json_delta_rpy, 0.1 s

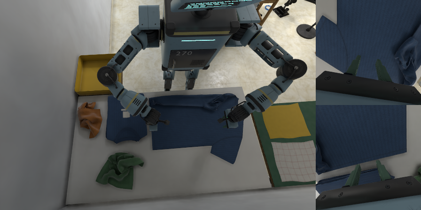R 450 -247 103, 0 0 -100, 100 1 0, 45. L 452 223 116, 0 0 -100, -100 0 0, 44. Base. Camera 685 -235 1114, -35 2 -94, 4 100 1

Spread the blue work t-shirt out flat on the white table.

{"right": {"position": {"x": -17.7, "y": 0.1, "z": -1.0}}, "left": {"position": {"x": -16.0, "y": 1.7, "z": -3.1}}}
